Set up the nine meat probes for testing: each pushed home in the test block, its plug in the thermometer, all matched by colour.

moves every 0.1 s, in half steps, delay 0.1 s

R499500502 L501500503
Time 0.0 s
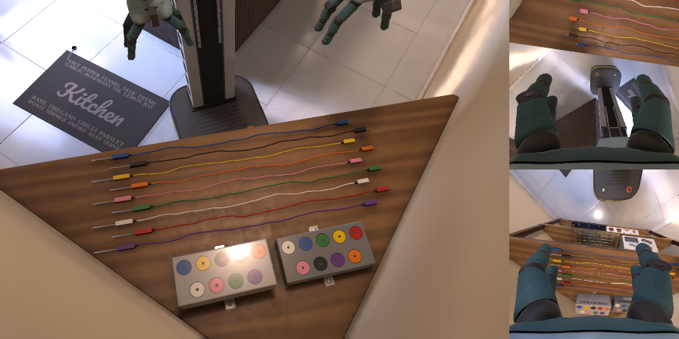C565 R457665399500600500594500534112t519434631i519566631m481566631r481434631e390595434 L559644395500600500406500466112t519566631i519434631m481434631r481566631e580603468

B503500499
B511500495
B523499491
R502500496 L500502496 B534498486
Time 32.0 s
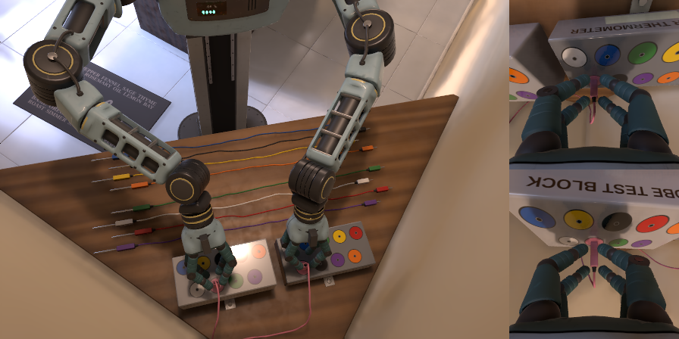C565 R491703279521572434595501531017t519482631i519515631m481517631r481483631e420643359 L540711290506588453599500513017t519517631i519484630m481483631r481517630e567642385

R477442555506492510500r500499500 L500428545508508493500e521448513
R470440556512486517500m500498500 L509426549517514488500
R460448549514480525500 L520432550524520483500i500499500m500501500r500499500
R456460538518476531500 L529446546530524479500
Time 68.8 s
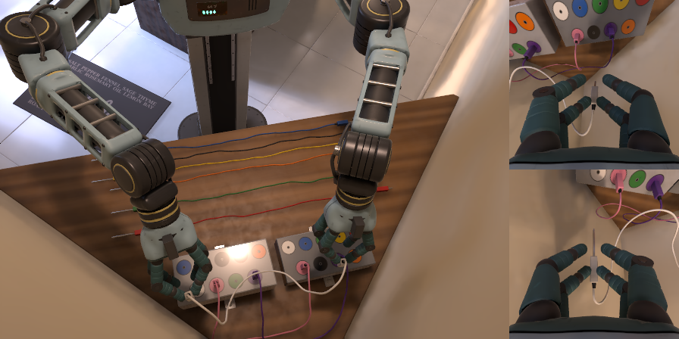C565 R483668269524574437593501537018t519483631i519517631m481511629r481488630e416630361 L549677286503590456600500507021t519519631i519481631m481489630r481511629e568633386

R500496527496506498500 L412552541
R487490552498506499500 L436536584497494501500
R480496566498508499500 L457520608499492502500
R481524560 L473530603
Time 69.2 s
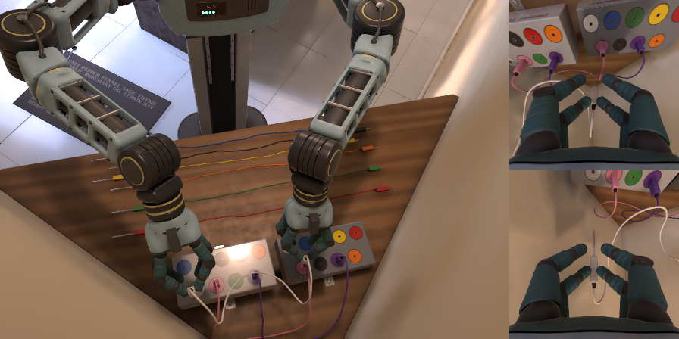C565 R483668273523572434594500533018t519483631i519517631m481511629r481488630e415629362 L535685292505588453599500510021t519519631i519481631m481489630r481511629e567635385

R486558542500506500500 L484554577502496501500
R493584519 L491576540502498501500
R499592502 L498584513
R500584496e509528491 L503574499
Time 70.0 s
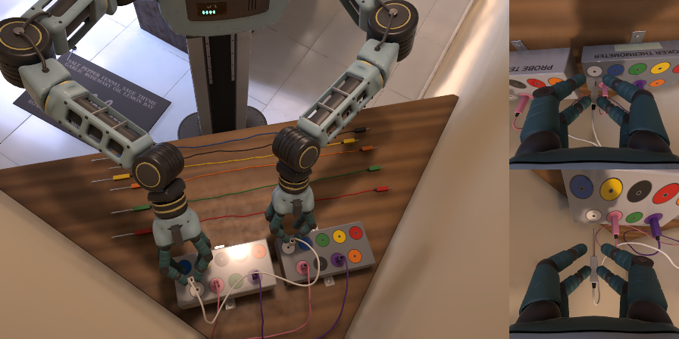C565 R481689278521572433595500530018t519483631i519517631m481511629r481488630e410635362 L532705303505589454599501513021t519519631i519481631m481489630r481511629e576639388

R502514501 L502512501
hold
hold
hold
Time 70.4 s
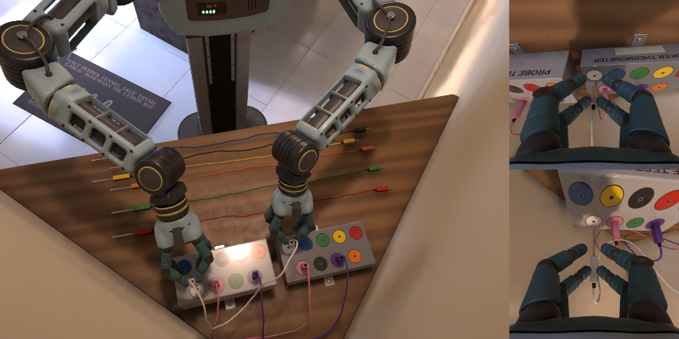C565 R481692278521572434595500530018t519483631i519517631m481511629r481488630e410636362 L532707303505589454599501513021t519519631i519481631m481489630r481511629e576641387

hold
hold
hold
hold
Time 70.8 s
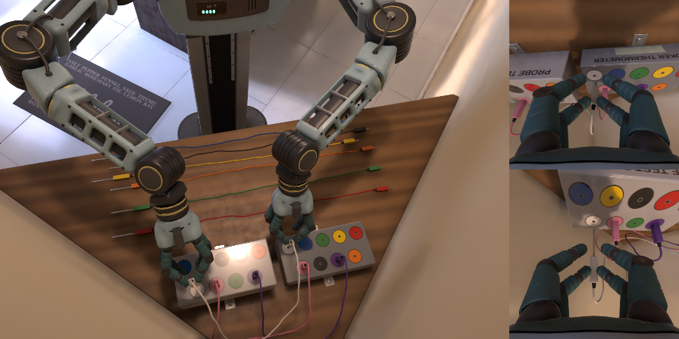C565 R481691278521572434595500530018t519483631i519517631m481511629r481488630e410636362 L532707303505589454599501513021t519519631i519481631m481489630r481511629e576641387

hold
hold
hold
hold
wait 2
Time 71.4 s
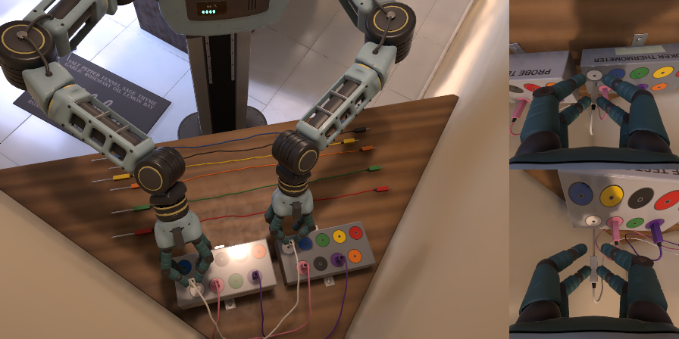C565 R481691278521572434595500530018t519483631i519517631m481511629r481488630e410636362 L532707303505589454599501513021t519519631i519481631m481489630r481511629e576641387

hold
hold
hold
hold
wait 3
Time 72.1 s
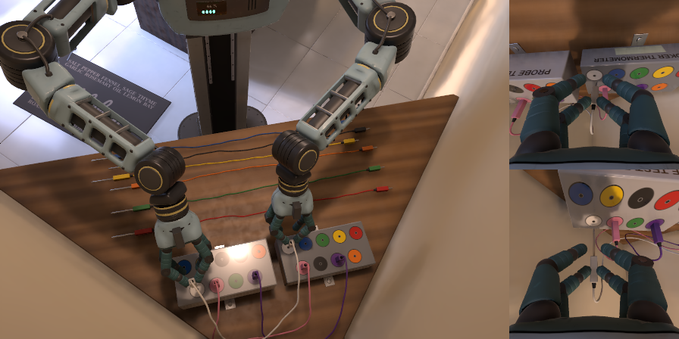C565 R481691278521572434595500530018t519483631i519517631m481511629r481488630e410636362 L532707303505589454599501513021t519519631i519481631m481489630r481511629e576641387

hold
hold
hold
hold
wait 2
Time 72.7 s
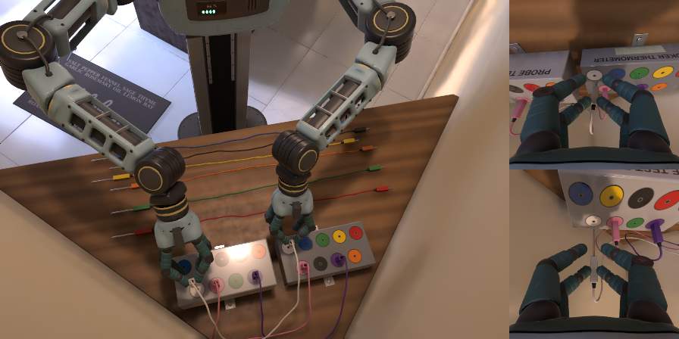C565 R481691278521572434595500530018t519483631i519517631m481511629r481488630e410636362 L532707303505589454599501513021t519519631i519481631m481489630r481511629e576641387

hold
hold
hold
hold
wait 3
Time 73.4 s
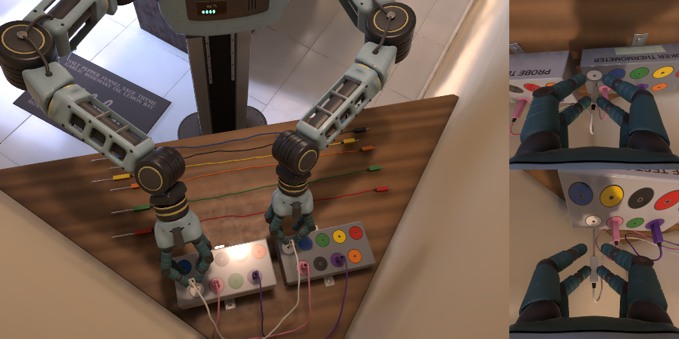C565 R481691278521572434595500530018t519483631i519517631m481511629r481488630e410636362 L532707303505589454599501513021t519519631i519481631m481489630r481511629e576641387

hold
hold
hold
hold
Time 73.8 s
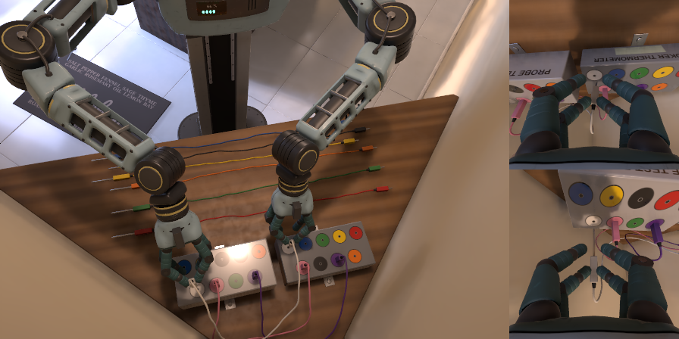C565 R481691278521572434595500530018t519483631i519517631m481511629r481488630e410636362 L532707303505589454599501513021t519519631i519481631m481489630r481511629e576641387

hold
hold
hold
hold
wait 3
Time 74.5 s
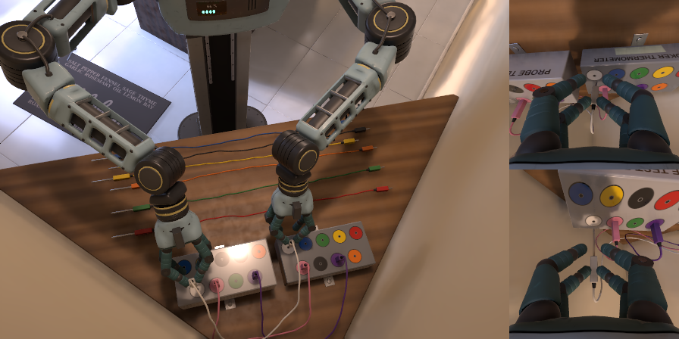C565 R481691278521572434595500530018t519483631i519517631m481511629r481488630e410636362 L532707303505589454599501513021t519519631i519481631m481489630r481511629e576641387

hold
hold
hold
hold
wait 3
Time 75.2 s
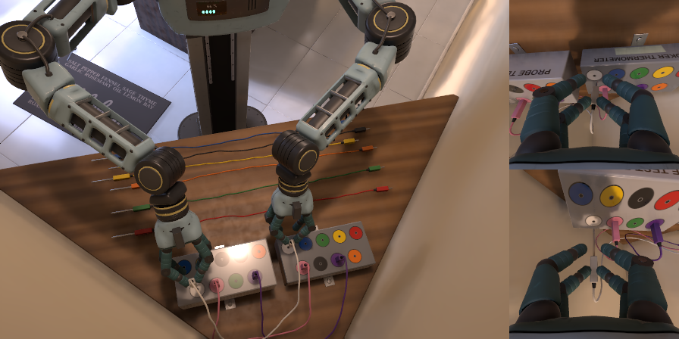C565 R481691278521572434595500530018t519483631i519517631m481511629r481488630e410636362 L532707303505589454599501513021t519519631i519481631m481489630r481511629e576641387

hold
hold
R499510502 L500500504500500504500
R499520502500498500500 L500500504498500508500
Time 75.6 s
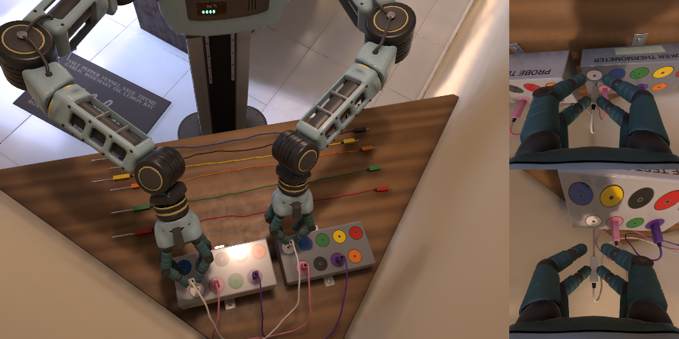C565 R481691278521572434595500530018t519483631i519517631m481511629r481488630e410636362 L532707303505589454599501513021t519519631i519481631m481489630r481511629e576641387

R499524502 L502500505498500513500
R501520503 L503502504497500514500
R501516503 L503506504
R500516504 L501510503499500506500
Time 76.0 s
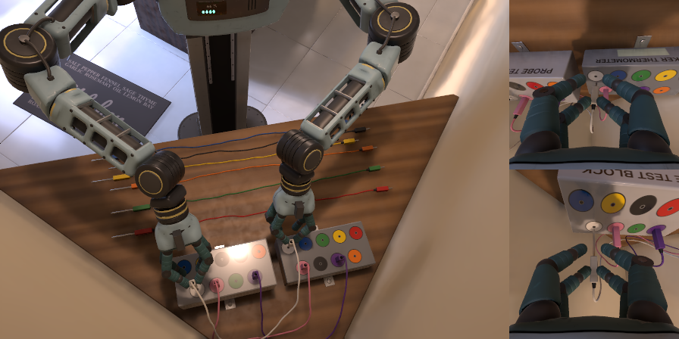C565 R481695278521572434595500531018t519483631i519517631m481511629r481488630e411638362 L532707303500588453599507513021t519519631i519481631m481489630r481511629e578641388

R500512504 L500514504
L498514504
R501500503 L500514504
L501510503
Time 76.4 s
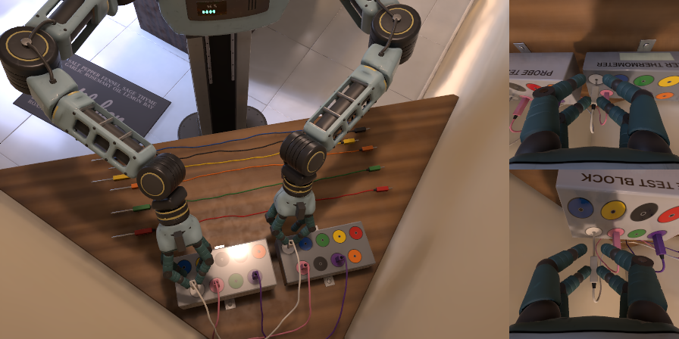C565 R481698278521572434595500531018t519483631i519517631m481511629r481488630e411639362 L532709303498588453599510513021t519519631i519481631m481489630r481511629e579643389

L503510504
L501508503
hold
L501504503
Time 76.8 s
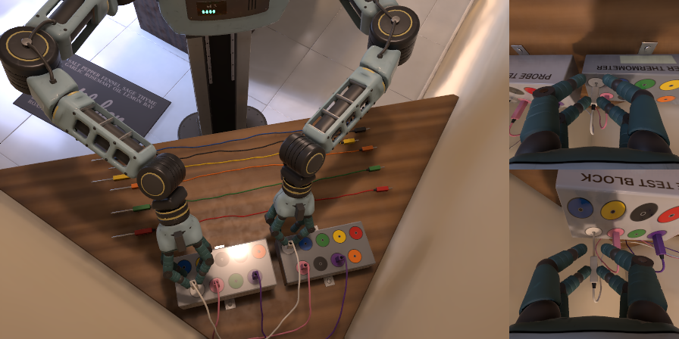C565 R481697278521572434595500531018t519483631i519517631m481511629r481488630e411639361 L532711303498588453599509513021t519519631i519481631m481489629r481511629e579644389

hold
hold
hold
hold
R501508503 L501506503
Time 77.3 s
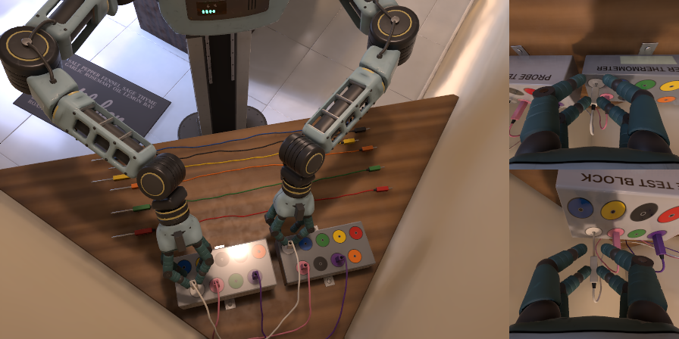C565 R481697278521572434595500531018t519483631i519517631m481511629r481488630e411639361 L532711303498588453599509513021t519519631i519481631m481489629r481511629e579644389

R501518503 L501508503
R501526503 L501510503
R501528503 L502510501
R501524503
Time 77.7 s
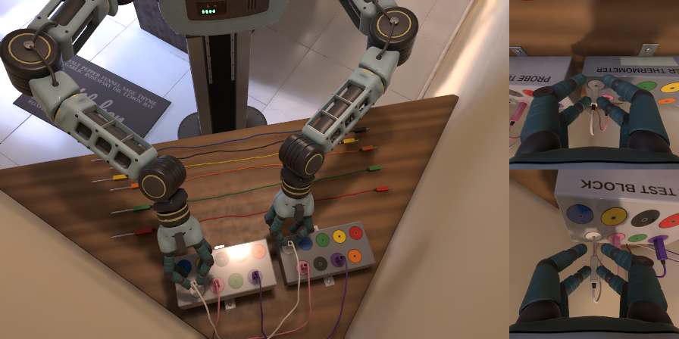C565 R481701278521572434595500531018t519483631i519517631m481511629r481488630e411640361 L532712303498588453599509513021t519519631i519481631m481489629r481511629e578644388

R501520503
hold
hold
hold
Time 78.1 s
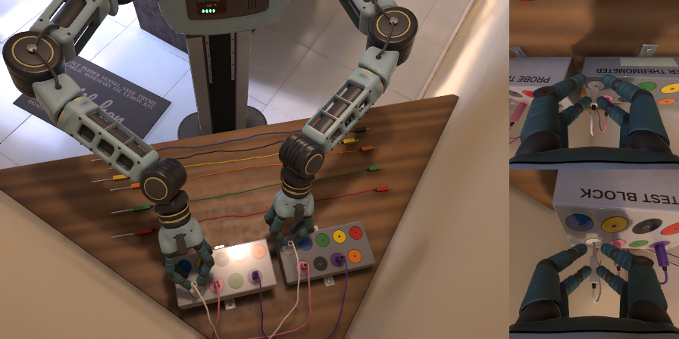C565 R481703278521571433595500531018t519483631i519517631m481511629r481488630e412642361 L532712303498588452599509513021t519519631i519481631m481489629r481511629e578645388

hold
hold
hold
hold
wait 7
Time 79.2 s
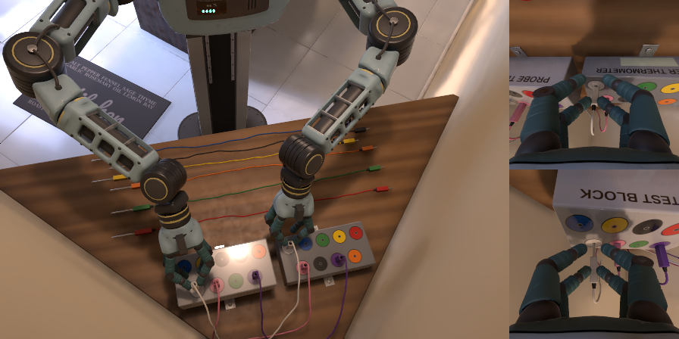C565 R481703278521571433595500531018t519483631i519517631m481511629r481488630e412642361 L532712303498588452599509513021t519519631i519481631m481489629r481512629e578645388

hold
hold
hold
hold
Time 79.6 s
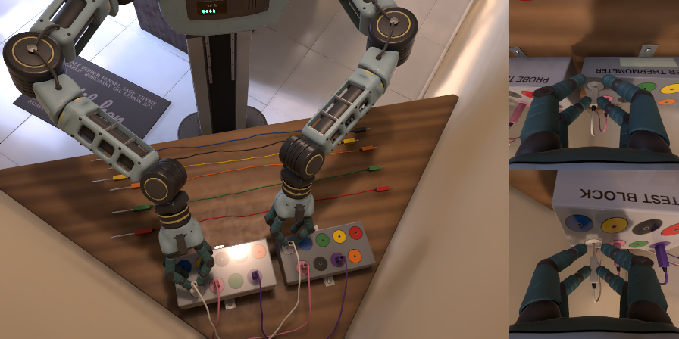C565 R481703278521571433595500531018t519483631i519517631m481511629r481488630e412642361 L532713303498588453599509513021t519519631i519481631m481489629r481511629e578645388

hold
hold
hold
hold
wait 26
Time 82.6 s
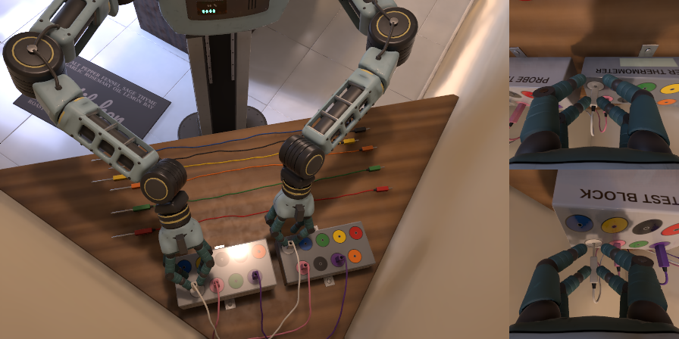C565 R481703278521571433595500531018t519483631i519517631m481511629r481488630e412642361 L532713303498588453599509513021t519519631i519481631m481489630r481511629e578645388

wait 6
Rm500488494r500513494 L499500502m500513494r500488494
R499500502m500498499r500502499 L499498502m500502499r500498499
Rt500498500i500502500m500502500r500498500 Lt500502500i500498500m500498500r500502500
R501498503t500496500i500504500m500503500r500496500 Lm500498500r500502500
R501498503m500503500 L501498503
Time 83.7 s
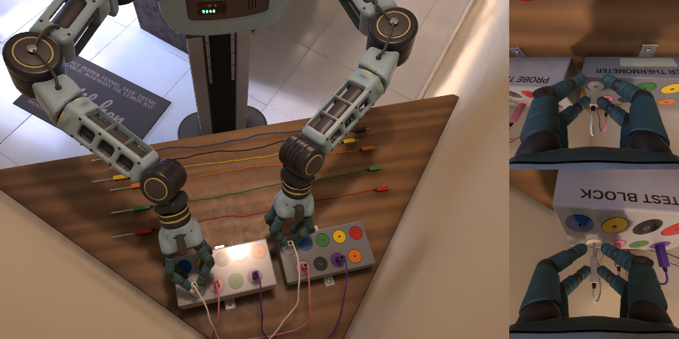C565 R481703278521572434595500531018t519483631i519517631m481512630r481487630e411642361 L532713303498588453599509513022t519519631i519481631m481487630r481512629e578645388

R501494503 L501494503501500498500r500501500
R501484503m500504501r500496501 L501484503501500489500
R502472501m500505501r500496501 L500474500501498480500
R501462498m500505501r500496501e504480500 L500476500
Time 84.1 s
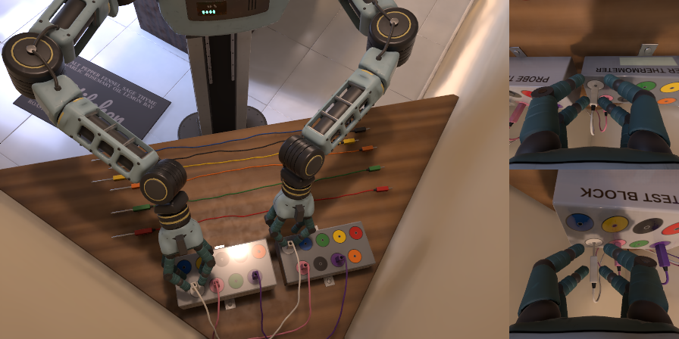C565 R481703278521572434595500531025t519479631i519521631m481515630r481484630e411642361 L532712303499588453599508513025t519521631i519479631m481486630r481514629e578644388

R501460498 L500484500501500489500m500498500r500502500
R501470498r500498500 Lm500495501r500504501
Rm500502501 Lm500494501r500505502
Rr500499500 Lr500505502
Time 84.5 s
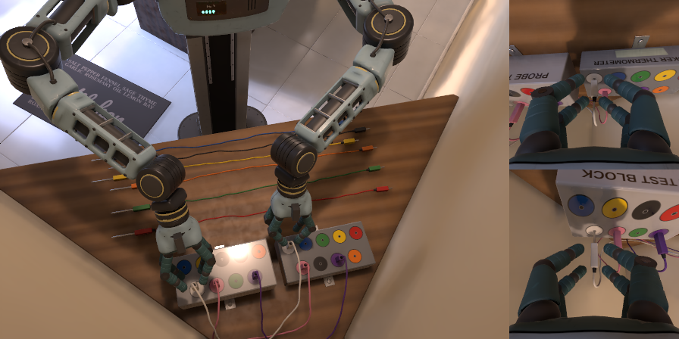C565 R481697277521572434595500531026t519479631i519521631m481520631r481480631e411638361 L532709303506588454599500513025t519521631i519479631m481484630r481515629e575642387

hold
hold
Rt500505500i500495500m500494500r500504500 Lt500495500i500505500m500504500r500496500
hold
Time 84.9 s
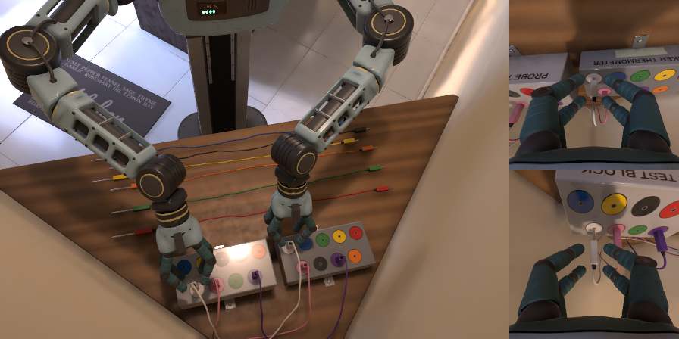C565 R481696277521572434595500531025t519479631i519521631m481521631r481479631e411638361 L532709303506588454599500513025t519521631i519480631m481480631r481520631e575642387

Rt500505500i500495500m500494500r500504500 Lt500495500
Rt500505500i500495500m500494500r500504500 Lt500495500i500505500m500504500r500496500
Rt500505500i500495500m500494500r500504500 Lt500495500i500505500m500504500r500496500
Rt500505500i500495500m500494500r500504500 Lt500495500i500505500m500504500r500496500
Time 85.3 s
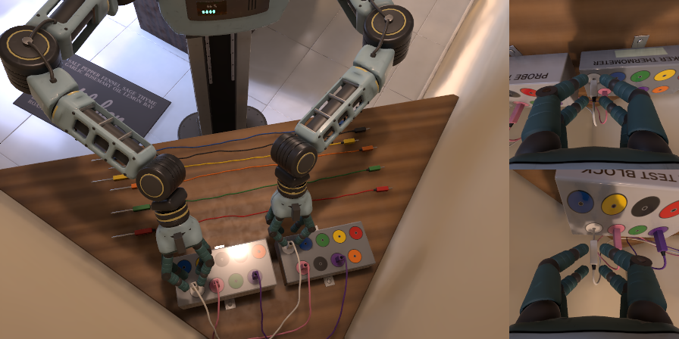C565 R481696277521572434595500531012t519486631i519515631m481514631r481484631e411638361 L532709303506588454599500513012t519514631i519485631m481485631r481515631e575642387

Rt500505500i500495500m500494500r500504500 Lt500495500i500505500m500504500r500496500
Rt500505500i500495500m500494500r500504500 Lt500495500i500505500m500504500r500496500
Rt500505500i500495500m500495500r500504500 Lt500495500i500505500m500504500r500496500
Rt500505500i500495500m500499499r500504500 Lt500496500i500505500m500504500r500496500
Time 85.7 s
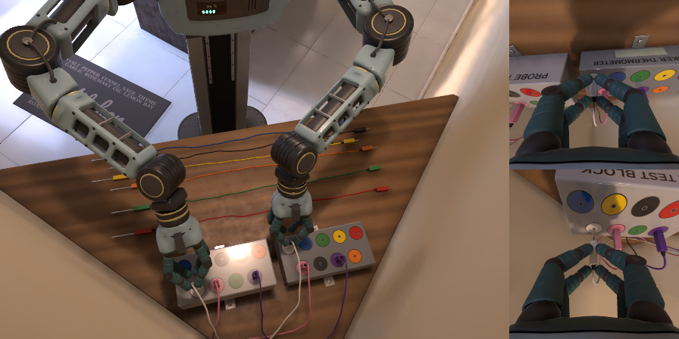C565 R481696277521572434595500531000t519492631i519509631m481508632r481489631e411638361 L532709303506588454599500513000t519508631i519491631m481489631r481510631e575642387

Rt500505500i500495500r500499500 Lt500499500i500501500m500501500r500499500
Rt500506500i500494500r500499500 Lt500495497i500508496m500508496r500492496
Ri500493499r500499500 Lt500487494i500519490m500519491r500481491
Rt500506497i500490495m500491497r500509497 Lt500481489i500528482m500528483r500472483
Rt500512492i500480488m500481491r500519491 Lt500481489i500528482m500528483r500471482
